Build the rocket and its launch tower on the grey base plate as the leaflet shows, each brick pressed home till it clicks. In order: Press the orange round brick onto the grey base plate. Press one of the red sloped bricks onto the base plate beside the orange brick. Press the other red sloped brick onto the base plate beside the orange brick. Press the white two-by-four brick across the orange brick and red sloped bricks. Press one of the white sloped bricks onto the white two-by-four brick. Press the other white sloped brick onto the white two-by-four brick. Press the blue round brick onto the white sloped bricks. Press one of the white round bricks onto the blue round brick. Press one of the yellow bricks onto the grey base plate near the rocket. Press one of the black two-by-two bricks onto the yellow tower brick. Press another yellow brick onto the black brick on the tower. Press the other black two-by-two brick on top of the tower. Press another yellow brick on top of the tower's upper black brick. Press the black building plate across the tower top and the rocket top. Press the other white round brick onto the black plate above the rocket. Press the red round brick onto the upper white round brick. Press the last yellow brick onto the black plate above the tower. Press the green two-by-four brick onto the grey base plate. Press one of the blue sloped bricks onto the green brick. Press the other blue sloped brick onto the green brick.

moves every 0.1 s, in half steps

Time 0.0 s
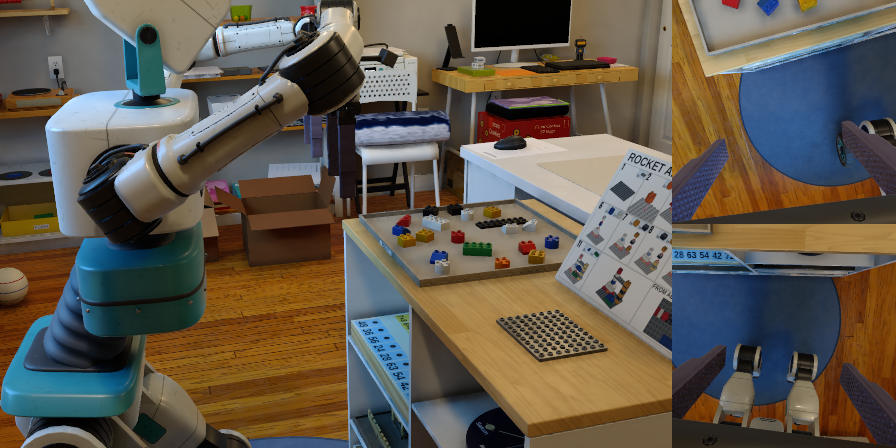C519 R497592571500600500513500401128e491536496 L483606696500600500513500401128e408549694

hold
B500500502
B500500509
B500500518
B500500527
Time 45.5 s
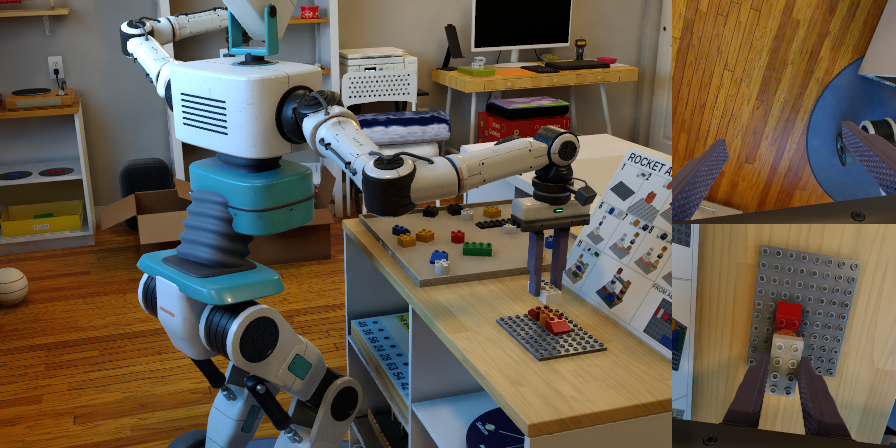C519 R588648578500600501403500474031e516589558 L429606824500600500566500425128e369549780

R509528469
R504518488
R502506497
hold
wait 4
R502500501
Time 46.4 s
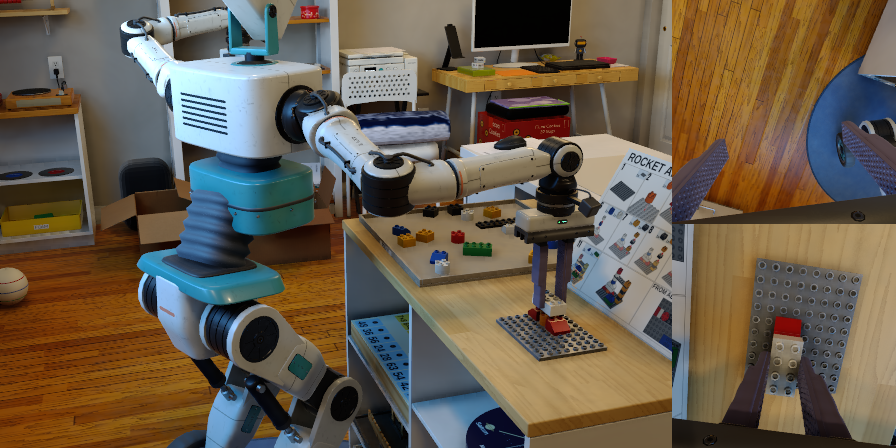C519 R588651576500600500403500475031e516589558 L429606824500600500566500425128e369549780

hold
hold
hold
R500504500500502500500
R500510500
R500510500
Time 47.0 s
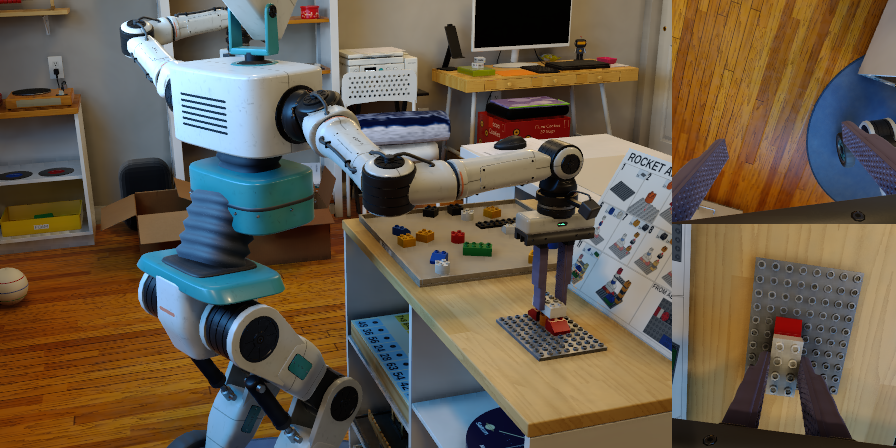C519 R589652576500600500403500475031e516589558 L429606824500600500566500425128e369549780

R500506500
R500506500
R500508500
R500514500
R500520500
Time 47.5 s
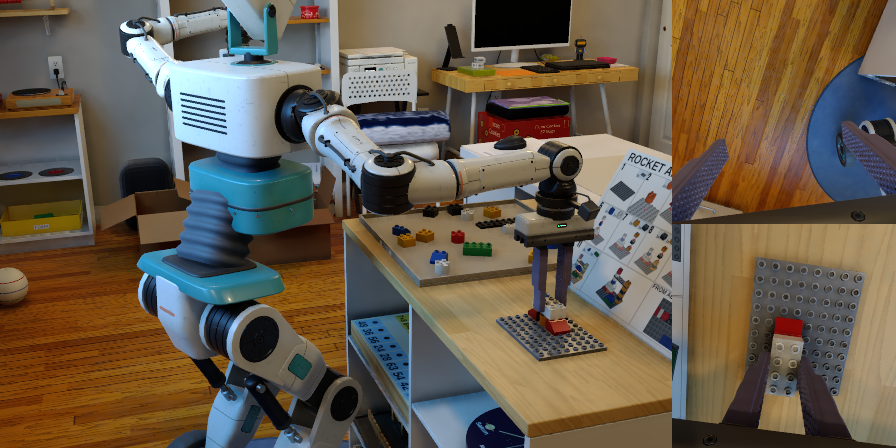C519 R589653576500600500403500475031e516589558 L429606825500600500566500425128e369548780

R498526499
R498530499
hold
R498530499
hold
hold
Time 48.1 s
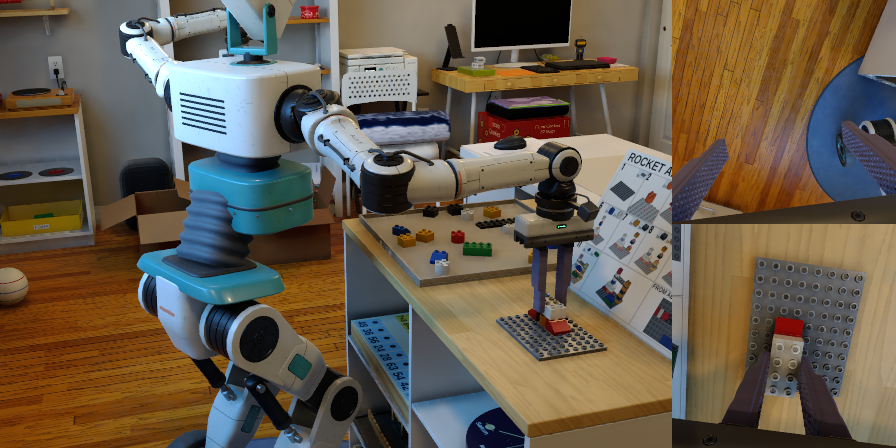C519 R589654576501600500403501475031e516589558 L429606825500600500566500425128e369549780

R498512499e497508500
R498500499502498501500e500504500
Re500502500
R500502500
R500504500
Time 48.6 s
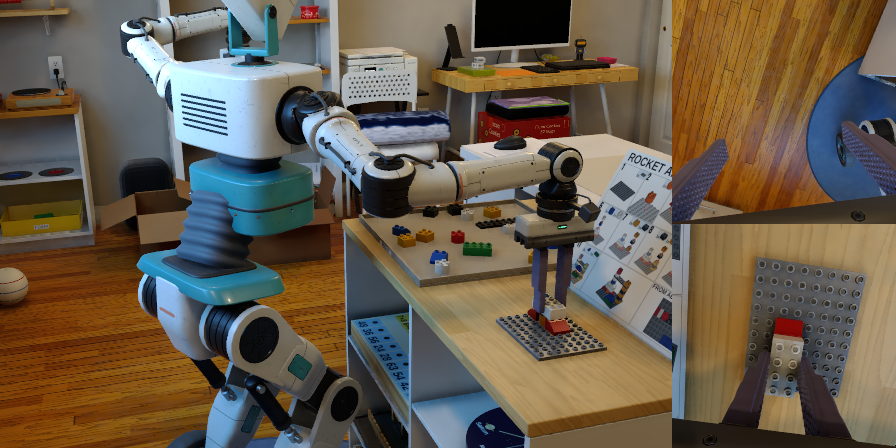C519 R589654576500600500403500475031e516590558 L429606824500600500566500425128e369549780

R500506500
R500512500
R500520500
R500524500
R500526500
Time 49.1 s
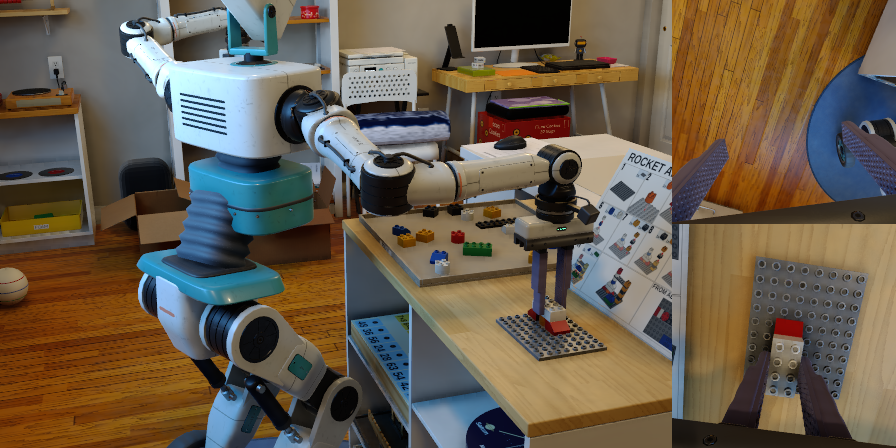C519 R589655576501600500403501475031e516589558 L429606825500600500566500425128e369549780

R500522500
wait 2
R500526500
R500530500
R500534500
R500538500
hold
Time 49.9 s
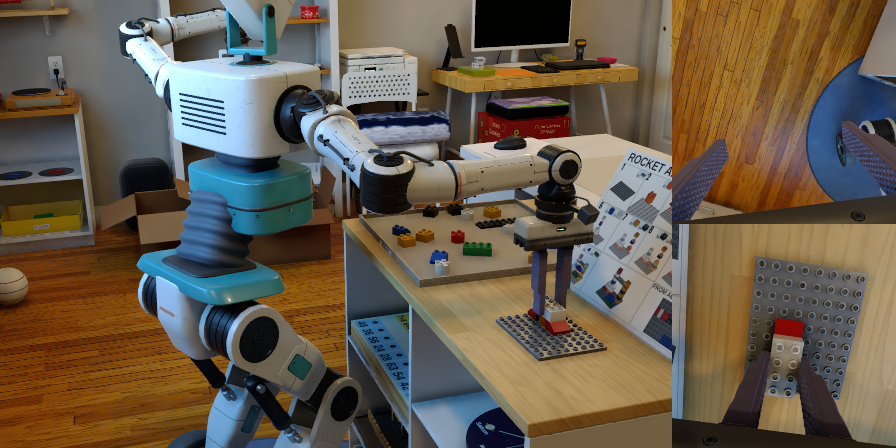C519 R589655576501600500403501475031e516589558 L428606825501600500566500425128e369549780

hold
R500520500
R500506500502500501519e497506500
R500502500
hold
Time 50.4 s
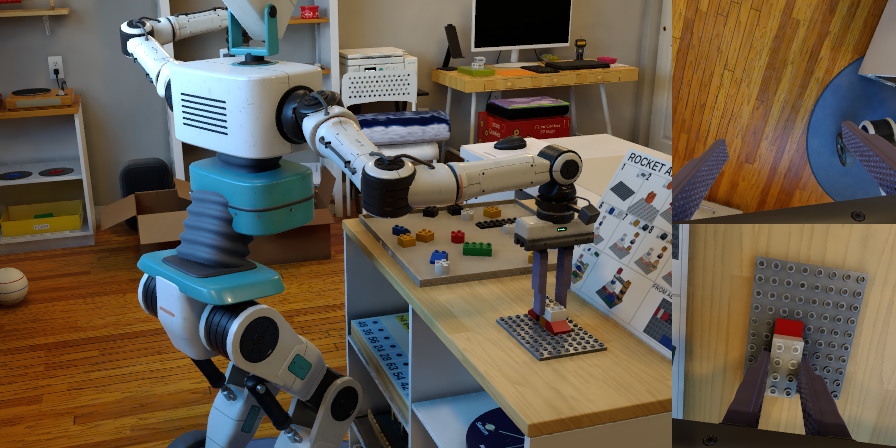C519 R589655576500600500403500474031e516590558 L429606824500600500566500425128e369549780

hold
R500502500
hold
R500496500
R500484500
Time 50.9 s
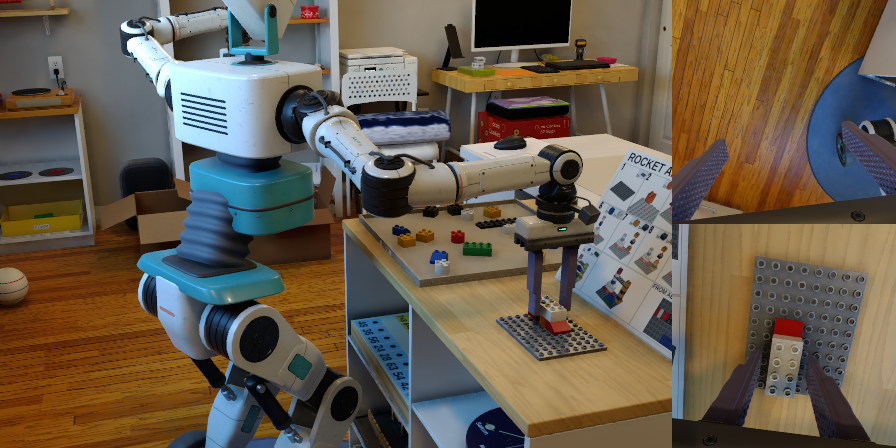C519 R589654576500600500403500475050e516590558 L429606824500600500566500425128e369548780

R499470502
R500450507499498502500
R501438518500496500500e515494504
R501446548500492500500e519486505
R498460582500488500500e525478507
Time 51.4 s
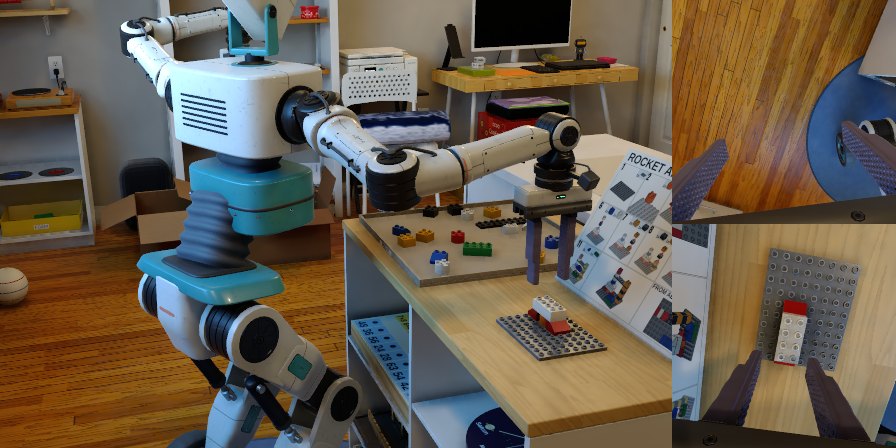C519 R589641584500600500405500470050e518587558 L429606824500600500566500425128e369549780

R497478609499482502500
R496492623500478500500
R497500629502476501500
R497502629502476501500
R497504629502474501500
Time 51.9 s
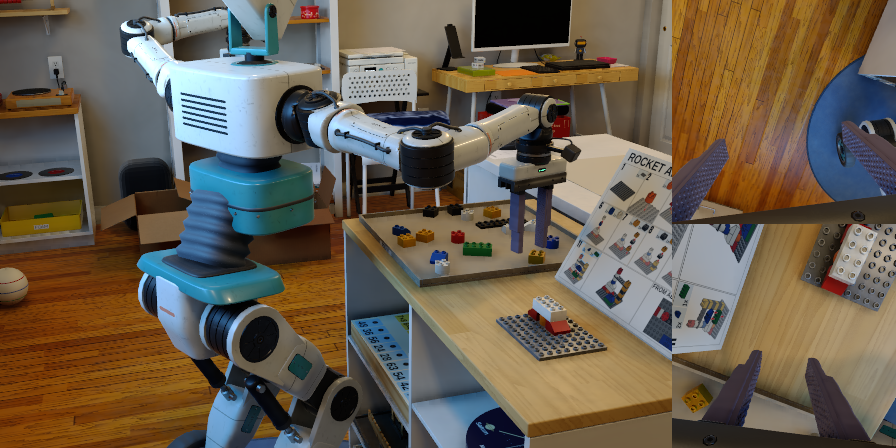C519 R588639617500600499413500451050e532580565 L429606824500600500566500425128e369548780

R500504628502472501500
R502502630503472500500
R506502630503472500500
R511502627501472498500
R517504626500472500500e567466597
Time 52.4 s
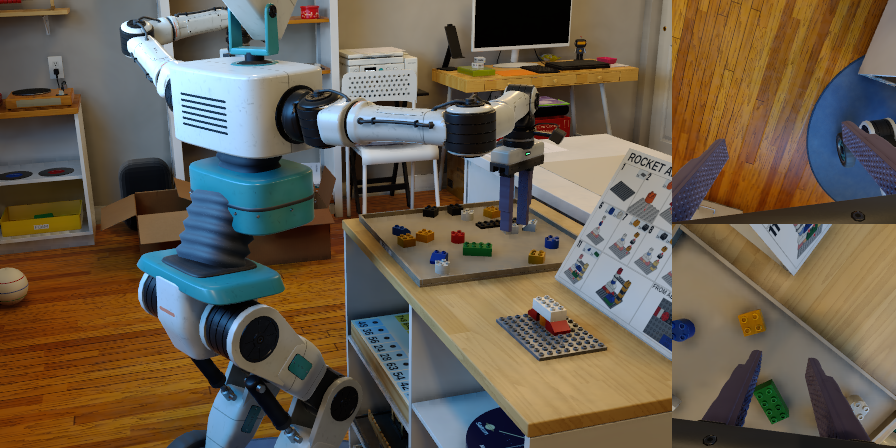C519 R589640653500600499429499429050e552573584 L429606824500600500566500425128e369548780

R524502627502472501500e561472605
R532500626503474500500e552480610
R540506622503474500500e543486618
R550504619501474498500
R558504615501476498500
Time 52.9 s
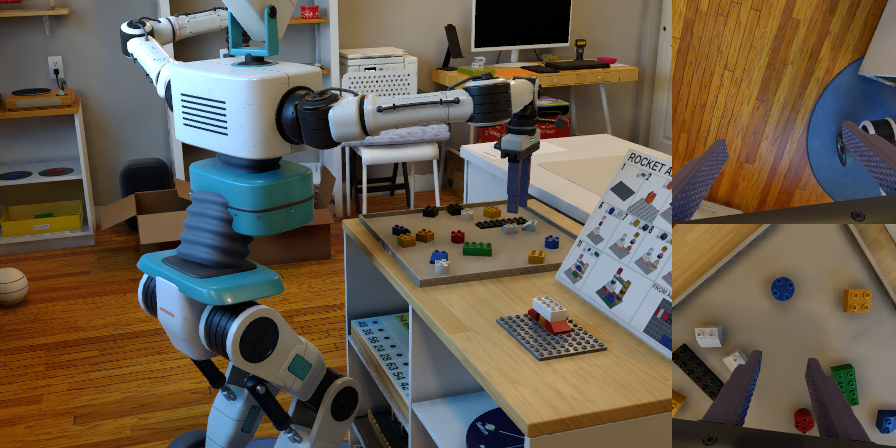C519 R599641686499600499449499414050e566567616 L429606824500600500566500425128e369549780

R563508609501480498500
R558516592502484497500
R547524574502486497500
R532528544501490498500
R519528522501494498500
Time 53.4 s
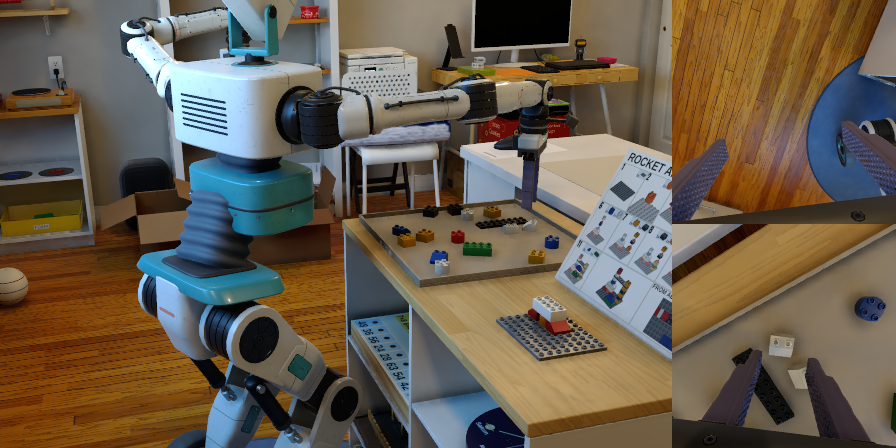C519 R611646706499600500461499408050e565572647 L429606824500600500566500425128e369549780

R510518507
hold
hold
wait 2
R501500498
hold
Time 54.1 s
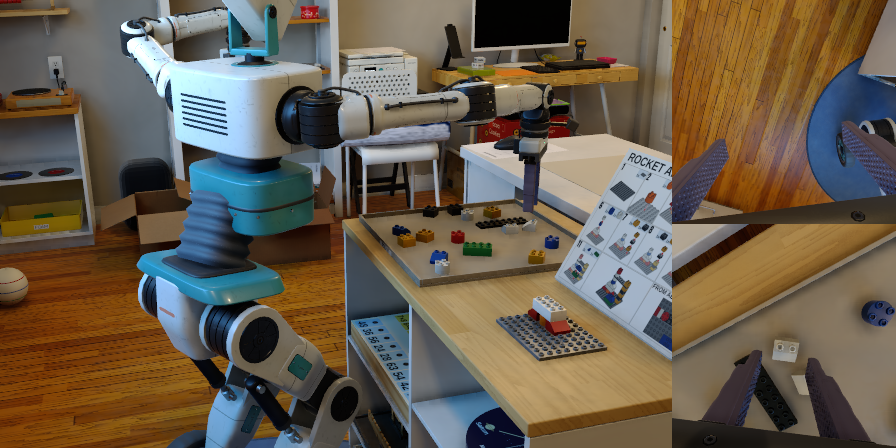C519 R611647707500600500461500408050e565573648 L429606824500600500566500425128e369549780

R500500497
hold
R501500498
hold
hold
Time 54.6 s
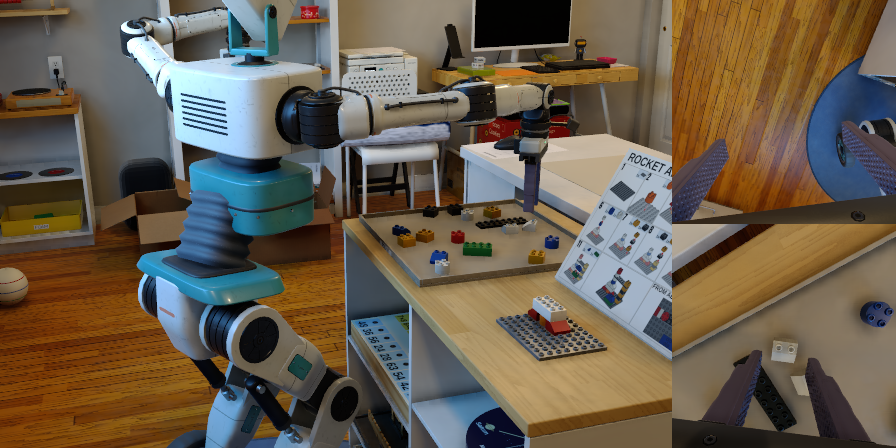C519 R612647706500600500461500408050e565573648 L429606824500600500566500425128e369549780

R501516498
R503532500
R503542500
R500542500
R500534500
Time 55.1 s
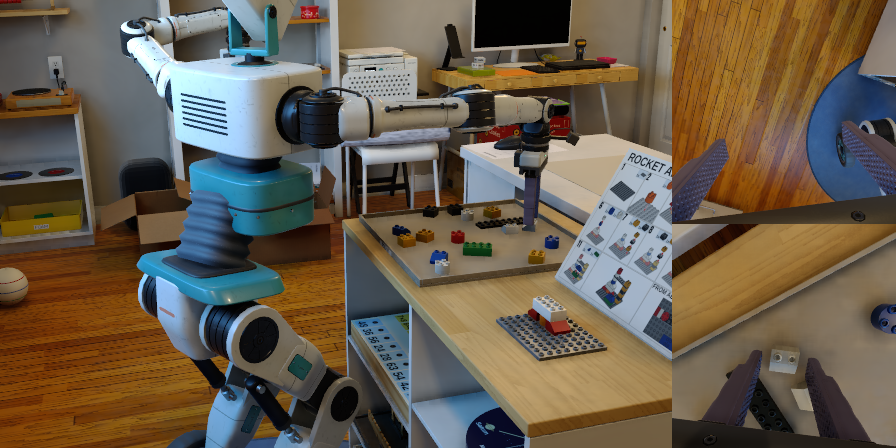C519 R612656706500600500461500408050e565577649 L429606824500600500566500425128e369549780

R500524500
R500512500
hold
hold
R500500500500500500460
R500500500500500500460
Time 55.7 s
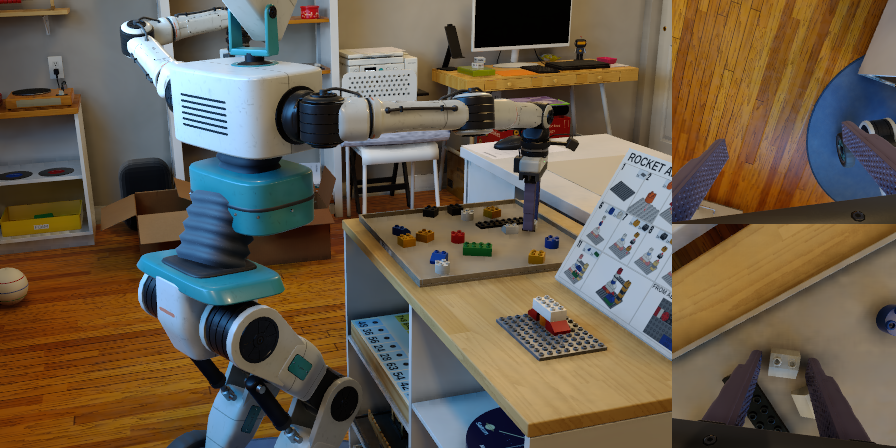C519 R612659706500600500461500408050e565579649 L429606824500600500566500425128e369549780

R500500500500500500460
R500500500500500500460
R500500500500500500490
R500500500500500500490
R500500500500500500490
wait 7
R499500502
hold
hold
hold
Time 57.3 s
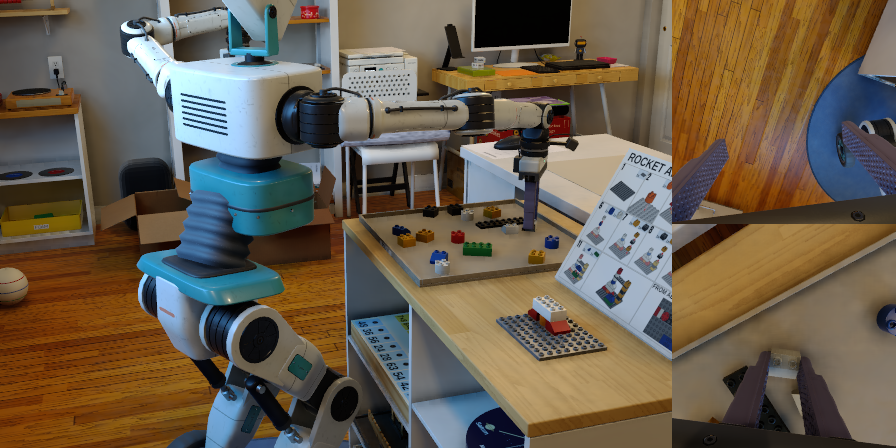C519 R612659706500600500461500408031e565579649 L429606824500600500566500425128e369549780

R500486500
R500468500
R496448495500502500500
R489440484500504500500
R474444458500508500500
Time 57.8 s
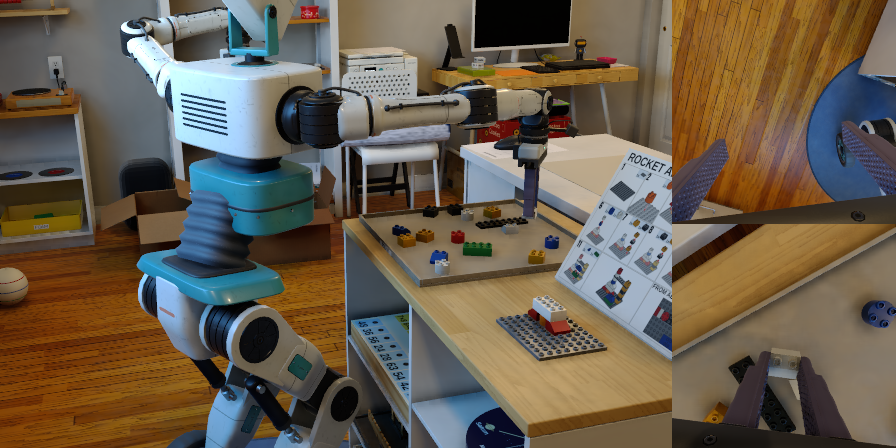C519 R611649705500600500460500408031e566573645 L429606824500600500566500425128e369549780

R458456430499514502500e508460398
R444472409499518502500
R435486397500522503500
R438494390500524503500
R446496383499526502500
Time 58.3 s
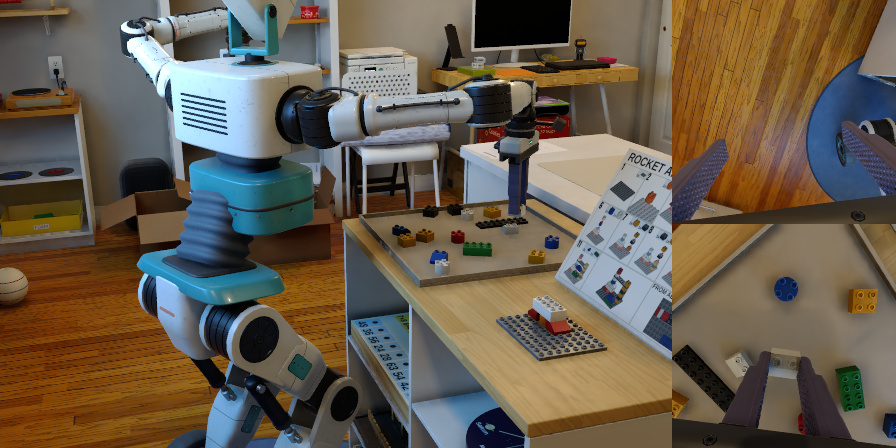C519 R598642684501600501446501416031e565568612 L429606824500600500566500425128e369549780

R456498380498526503500
R465500378498528503500
R475500375499528502500
R480498374499528502500
R488498375499528502500
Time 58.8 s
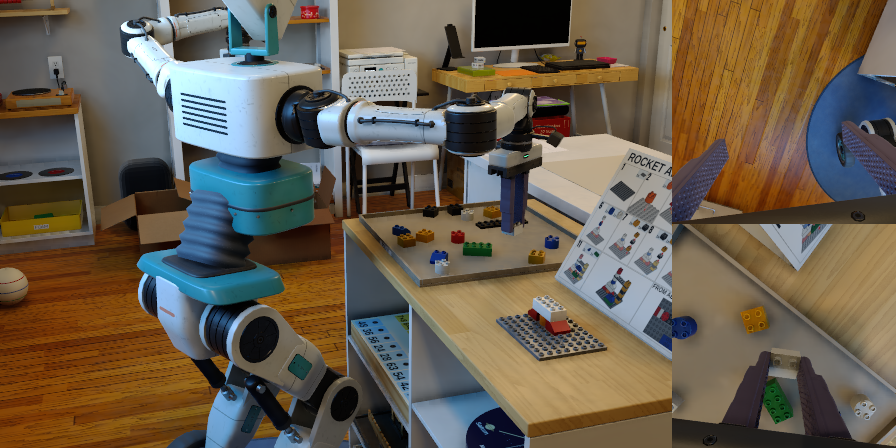C519 R588641647500600501425501434031e551573582 L429606824500600500566500425128e369549780

R493498374499530502500
R496498374499528502500
R498498375497526500500e425532443
R500498374497526500500e431536455
R502498376499526502500
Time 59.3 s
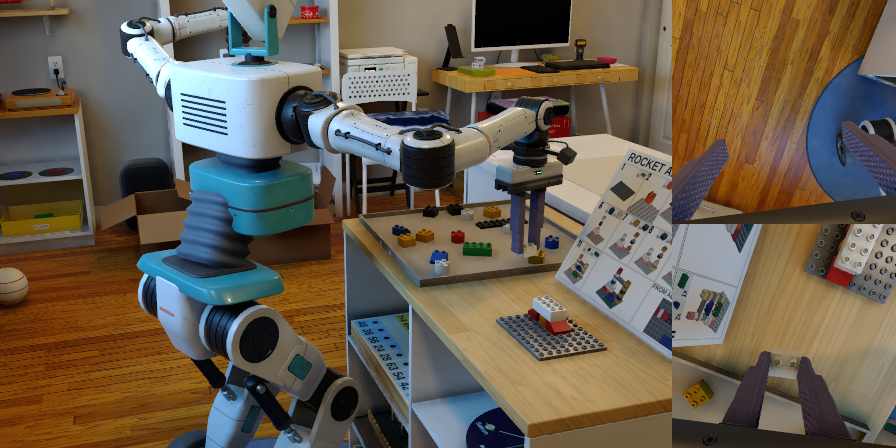C519 R587640613500600501411500455031e530582564 L429606824500600500566500425128e369549780

R502500376499524502500
R502504378498520499500
R500510394498516499500
R502520416497514500500e470514490
R502526448497508500500e484510495
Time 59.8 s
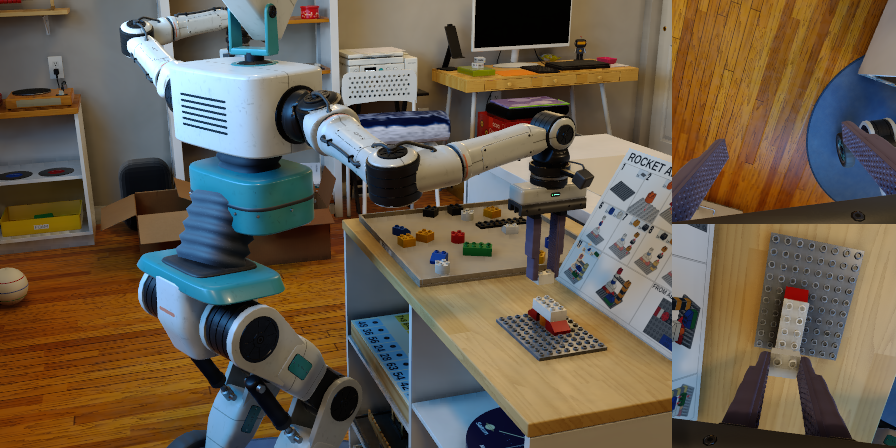C519 R587643583500600501404500473031e517586558 L429606824500600500566500425128e369549780

R502526474498504499500
R500516490
hold
hold
hold
hold
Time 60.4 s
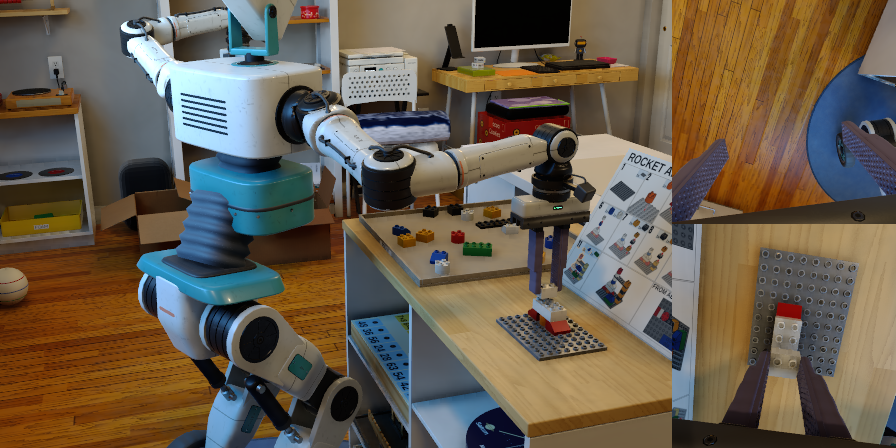C519 R587646580500600500403500474031e516587558 L429606824500600500566500425128e369549780

R502504501
R503510500
R501510498500502500500
R500506500
R500506500
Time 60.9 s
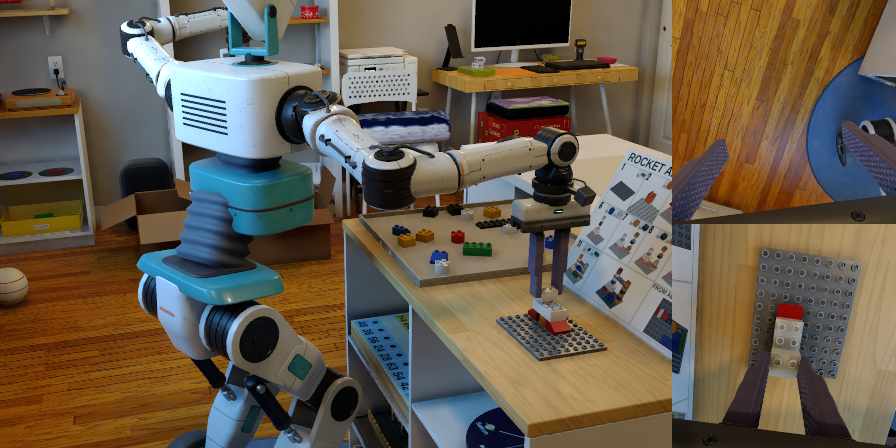C519 R588648580500600500403500475031e516586558 L429606824500600500566500425128e369549780

R500508500
R500512500
R500518500
R500520500
R500520500
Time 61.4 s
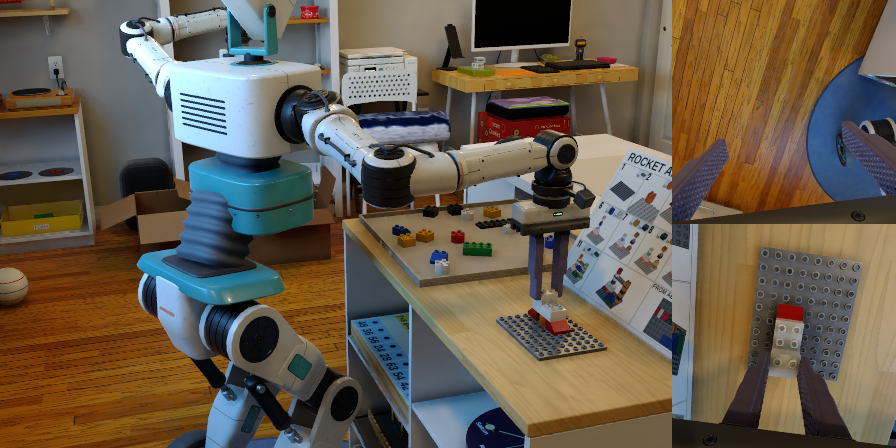C519 R588649580500600500403500475031e516586558 L429606825500600500566500425128e369549780

R500522500
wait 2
R498512499
R498504499502500501519
R500502500
hold
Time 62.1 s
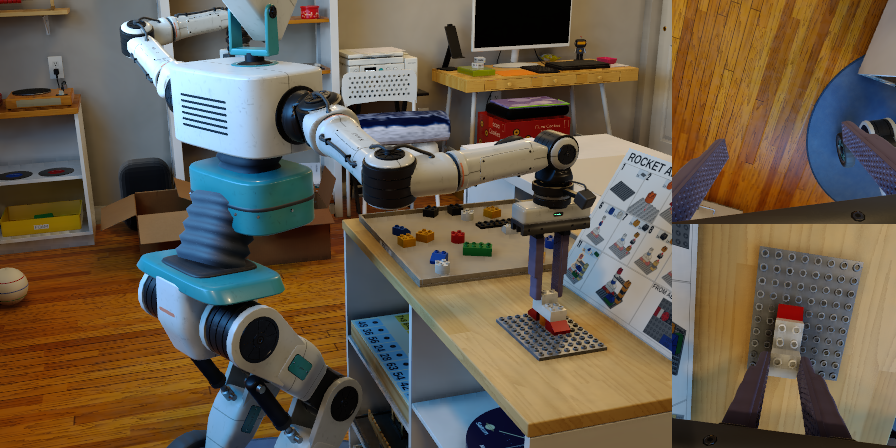C519 R588649580500600500403500475031e516586557 L429606824500600500566500425128e369549780

hold
hold
hold
R499496502
R500484500
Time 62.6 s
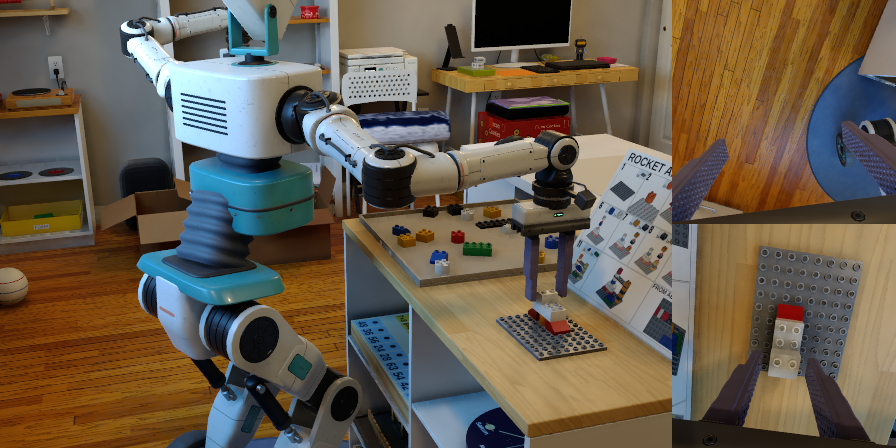C519 R588649580500600500403500475050e516586557 L429606824500600500566500425128e369549780

R500468500e502504501
R501450508e508504503
R501442521e515486504
R504450554e525474507
R509466587499502502500
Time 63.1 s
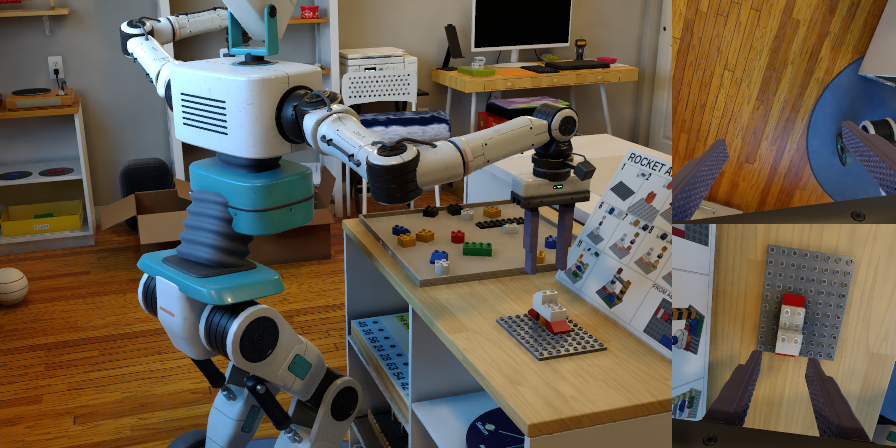C519 R588637586500600501403500475050e519584558 L429606824500600500566500425128e369549780

R511486611499504502500
R514498624500504500500
R513506628
R513508628500504500500
R513508628
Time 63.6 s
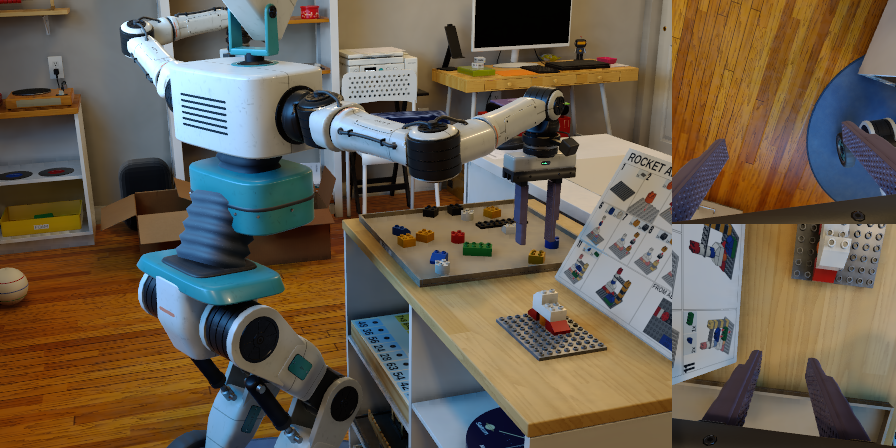C519 R591636615500600499403500478050e537577568 L429606824500600500566500425128e369549780

R513508628503504500500
R513508628503504500500
R513508628501504498500
R512508630501504498500e562478590
R513508628503504500500e555478595
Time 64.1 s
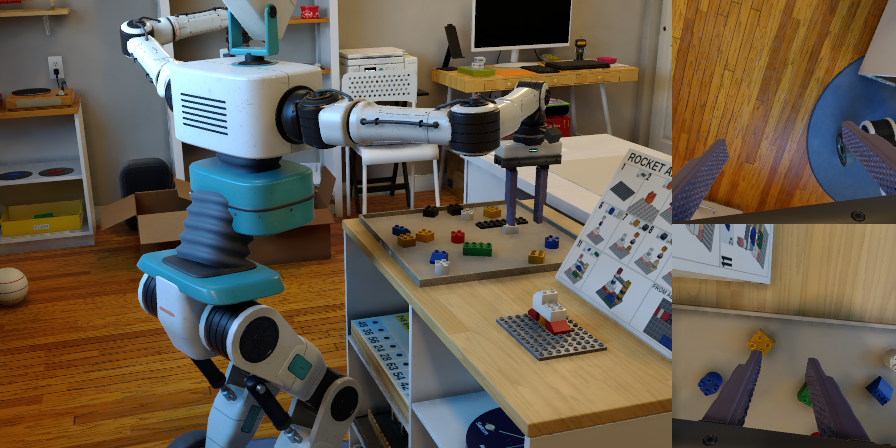C519 R594638654500600499402499482050e556572590 L429606824500600500566500425128e369549780

R514506627503504500500e549484603
R513510628501504498500e542490610
R513510628501504498500
R512512623
R511518607501502498500
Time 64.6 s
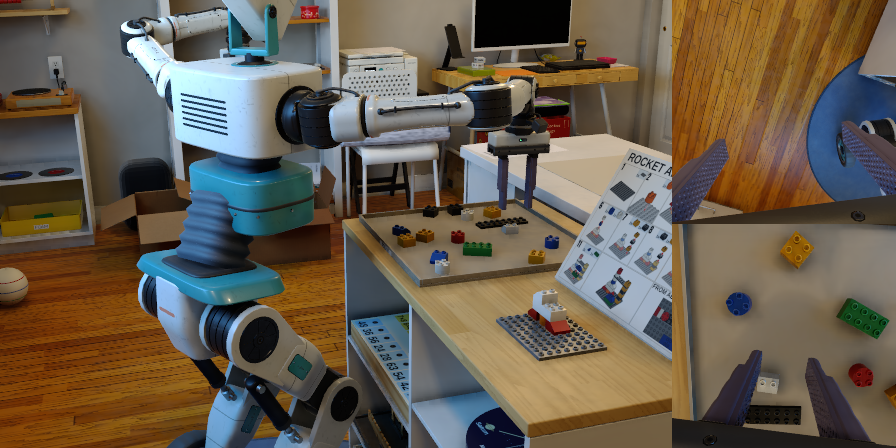C519 R598641689499600499401499486050e567569621 L429606824500600500566500425128e369549780

R510526586501502498500
R506530555
R505528526
R504516508
R502506501
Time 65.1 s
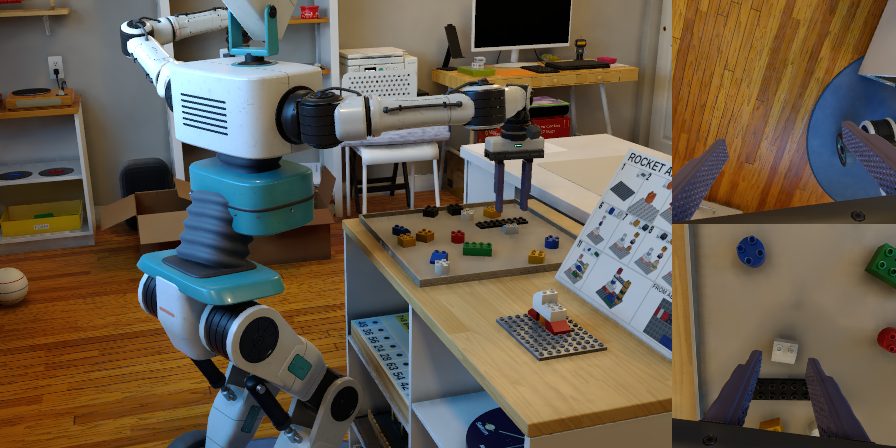C519 R599647702500600500401500487050e567572635 L429606824500600500566500425128e369549780

hold
hold
R500514500
R498530499500502500500
R498542499
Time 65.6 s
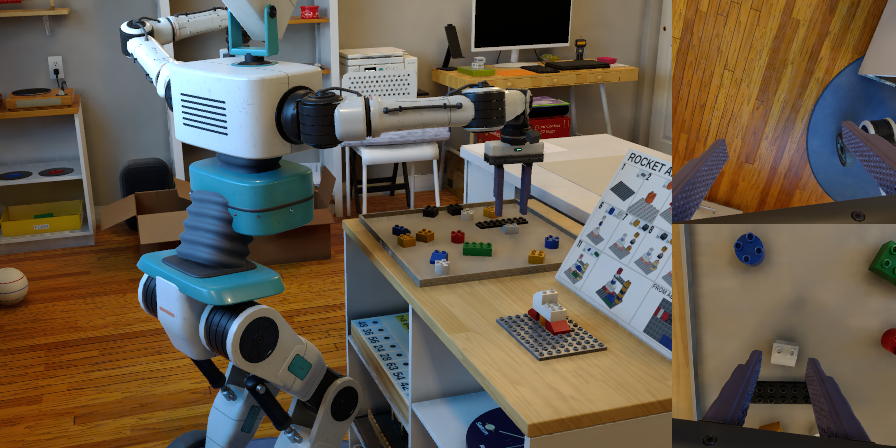C519 R599651702500600500401500487050e567574635 L429606824500600500566500425128e369549780

R500542500
R500534500
R500524500
R500512500
hold
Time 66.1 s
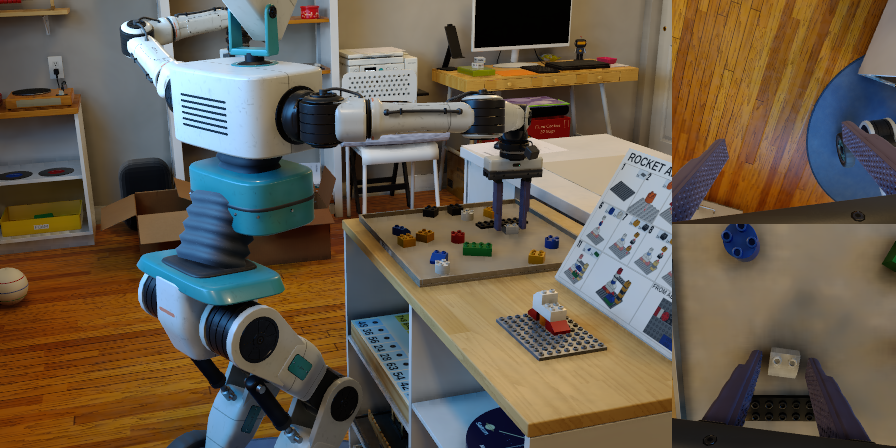C519 R599659702500600500401500487050e567577636 L429606824500600500566500425128e369549780

hold
R500500500500500500460
R500500500500500500460
R500500500500500500460
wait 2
R500500500500500500469
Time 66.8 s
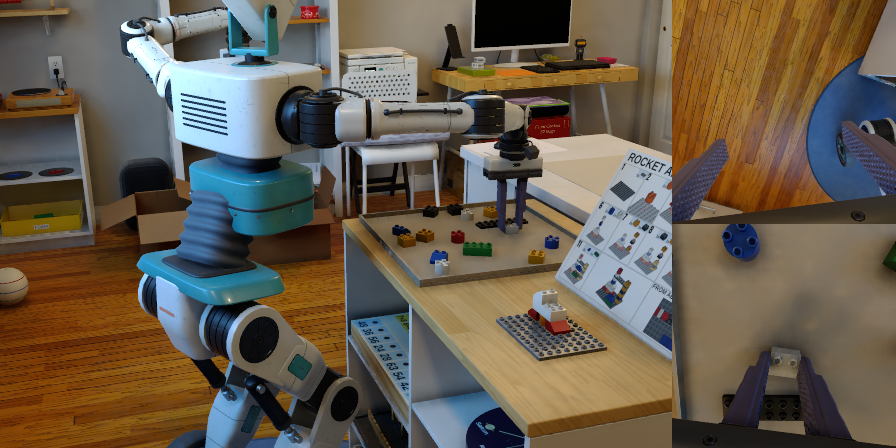C519 R599659702500600500401500487031e567577636 L429606824500600500566500425128e369549780

hold
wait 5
R500486500
R500468500
R499448494500506500500
R497440480500516500500
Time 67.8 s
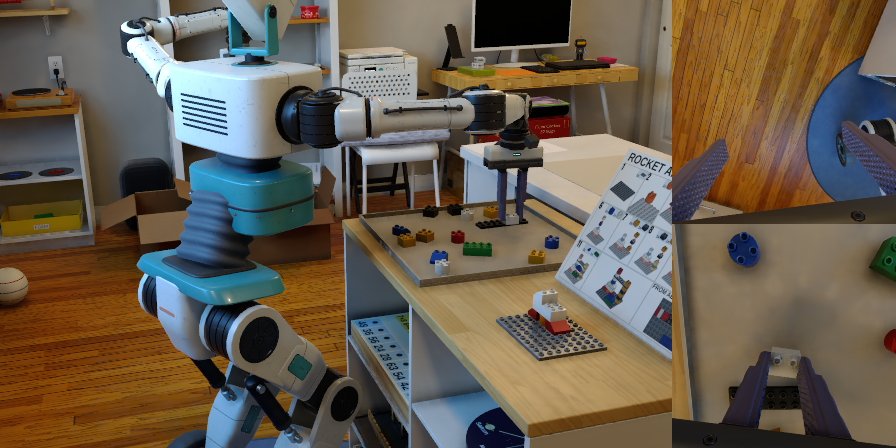C519 R599650701500600500400500491031e567575634 L429606824500600500566500425128e369549780

R498442450500532500500
R495454418500548500500e496474419
R491470393499560502500e488480397
R490482381500568503500
R490490381500574503500
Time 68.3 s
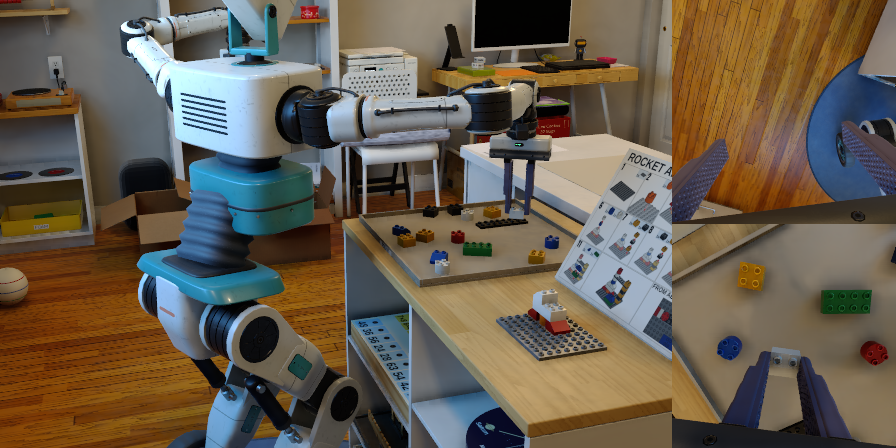C519 R597641676500600501409500542031e565569611 L429606824500600500566500425128e369549780

R491492387499576502500
R493494394497576500500
R493494397499574502500
R492496398499574502500
R494496400500576500500
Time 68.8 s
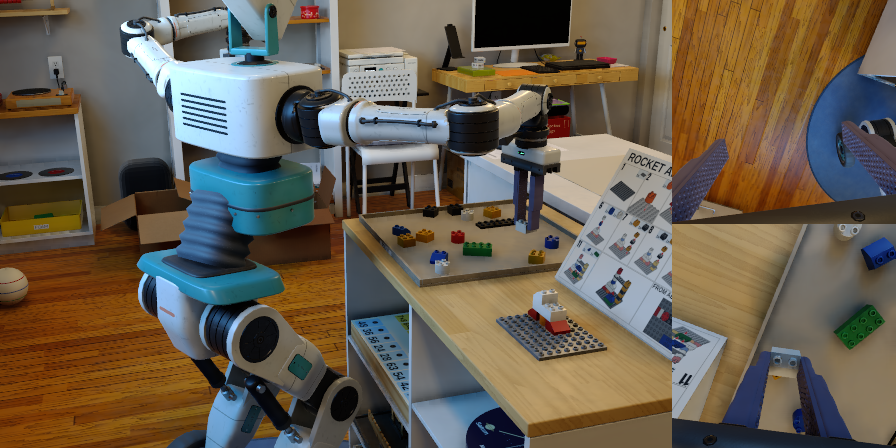C519 R595639647500600501459499591031e554573586 L429606824500600500566500425128e369549780

R493494401497576500500
R493492401499574502500
R493494401499574502500
R493494401500574500500
R492494398498574499500e444520457
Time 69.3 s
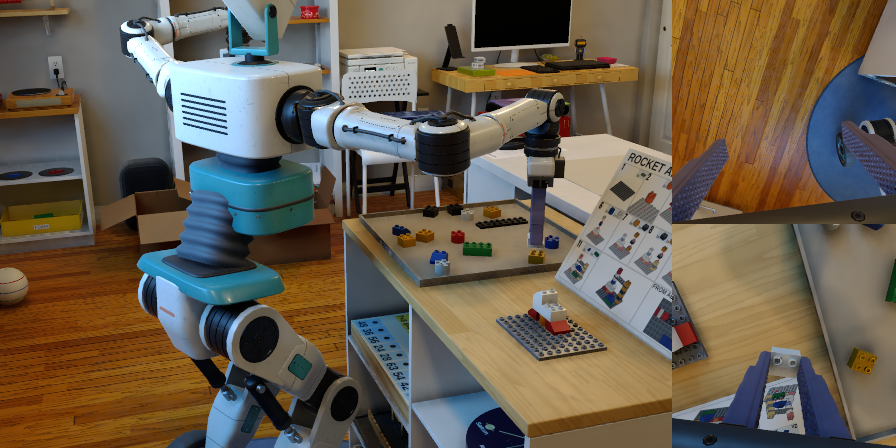C519 R593638619500600501529499596031e539577570 L429606824500600500566500425128e369549780

R492494396499576502500e446522461
R493494391499576502500e447522467
R492494388499574502500e449518471
R490496384499572502500e451516475
R492498383497568500500e451514478
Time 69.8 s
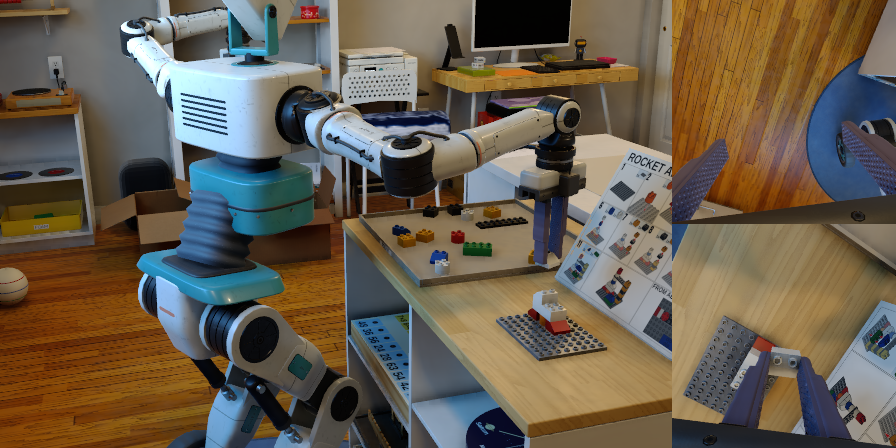C519 R591636589500600501584500554031e524582560 L429606824500600500566500425128e369549780

R492504396498556499500e462510484
R494514415498542499500e473510489
R497524445497528500500
R498526473497518500500
R499516492500508500500
